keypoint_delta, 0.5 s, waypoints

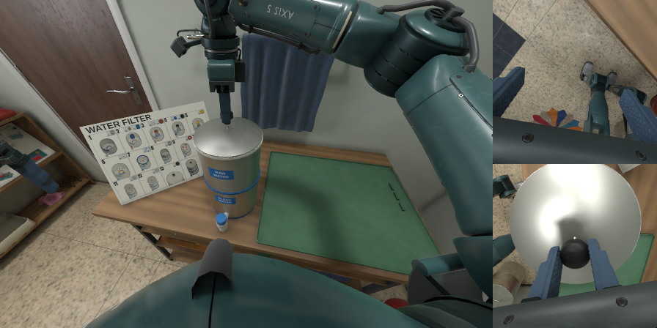R -49 198 376, -1 100 0, -4 0 100, 30. L -439 259 181, 0 100 1, 95 0 31, 110. Base. Head -8 45. Camera 563, 0 70 71, 100 0 0

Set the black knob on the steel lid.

R500512500498500530501500470 E500500
